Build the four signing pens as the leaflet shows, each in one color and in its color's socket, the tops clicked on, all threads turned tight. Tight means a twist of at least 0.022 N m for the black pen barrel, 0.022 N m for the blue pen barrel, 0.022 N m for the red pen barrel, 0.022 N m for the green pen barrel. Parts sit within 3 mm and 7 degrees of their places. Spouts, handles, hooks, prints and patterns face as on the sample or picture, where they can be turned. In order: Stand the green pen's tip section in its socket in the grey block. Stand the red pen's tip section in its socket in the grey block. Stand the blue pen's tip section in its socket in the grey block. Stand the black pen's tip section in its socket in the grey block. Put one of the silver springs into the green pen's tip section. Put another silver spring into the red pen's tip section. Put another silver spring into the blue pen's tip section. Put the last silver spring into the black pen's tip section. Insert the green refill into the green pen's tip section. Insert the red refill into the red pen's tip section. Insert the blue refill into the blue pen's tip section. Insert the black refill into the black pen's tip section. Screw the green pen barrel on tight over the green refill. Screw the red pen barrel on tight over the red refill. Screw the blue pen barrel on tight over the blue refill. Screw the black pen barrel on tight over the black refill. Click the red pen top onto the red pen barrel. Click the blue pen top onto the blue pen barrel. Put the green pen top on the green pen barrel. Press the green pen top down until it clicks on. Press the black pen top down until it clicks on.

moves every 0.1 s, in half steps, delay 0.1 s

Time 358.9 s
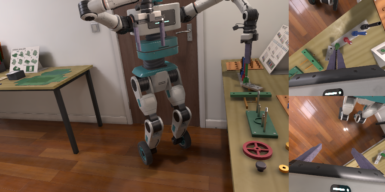C523 R503552527500600500591500541128e429495535 L643597555500600499570501571005e639496622

L501504504502498502500
L501502504502490500500
L498502502502484500500
L498502502
L500502502500496502500
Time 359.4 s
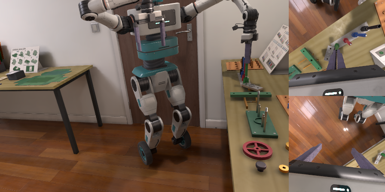C523 R503551527500600500591500541128e429495535 L643597556500600500564500576005e639495623

hold
hold
L498502500502500500514
hold
hold
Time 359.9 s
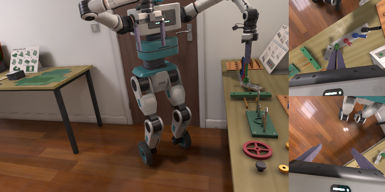C523 R503551527500600500591500541128e429495535 L643597556500600500564500577005e639495623

hold
hold
hold
hold
hold
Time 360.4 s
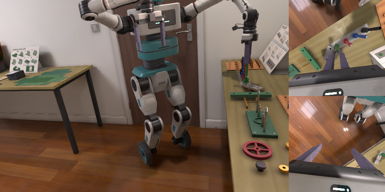C523 R503551527500600500591500541128e429495535 L643598556500600500564500577019e639495622

L500488500500500500511
L500474500
L500456500
L500444500
L500442500
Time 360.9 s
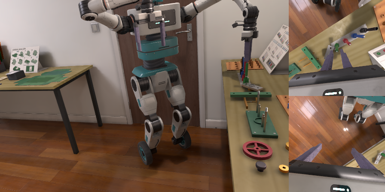C523 R503551527500600500591500541128e429495535 L643590556500600500564500577030e639491625

L500450500
L500464500
L500478500
hold
L502498500
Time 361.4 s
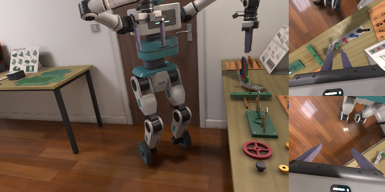C523 R503551527500600500591500541128e429495535 L643580556500600500564500577030e638488627

hold
hold
B500500499
B499500494
B497500483
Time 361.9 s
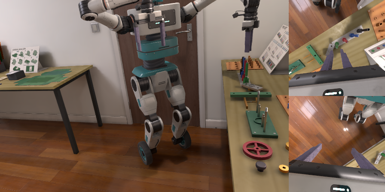C523 R503551527500600500592500540128e429495535 L643580556500600500564500577030e638488627

B495500471
R496500501 L496498499 B492500460
B490500450
L498500498 B489501441
B488501433
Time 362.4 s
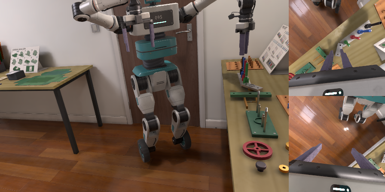C523 R483551534500600500597500524128e412495555 L626580539500600500576500565030e633488610

R500500500 L500500498498502500500 B487501428
B486501425
L500498500500500500500 B486501424
B486501425
B487501427
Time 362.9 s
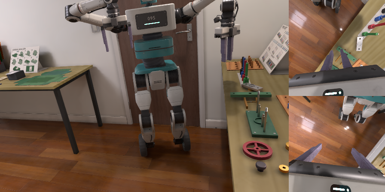C523 R456551551500600500600500499128e394495586 L595580519500600500590500543030e622488589

B487501431
B488501437
L500500502 B490500446
B492500455
L502502500 B494500466
